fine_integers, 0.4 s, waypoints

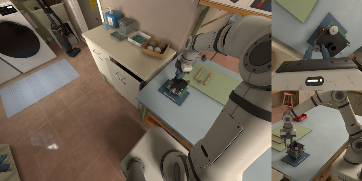R 480 291 127, 0 0 -100, -72 -70 0, 31. Base. Camera -26 198 626, 38 37 -85, 69 -72 0
48042,29138,12738,28919,-12252,-54,3088,0,0,0

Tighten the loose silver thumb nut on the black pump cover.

48048,29143,12695,31283,-2750,-27,1688,12,0,1
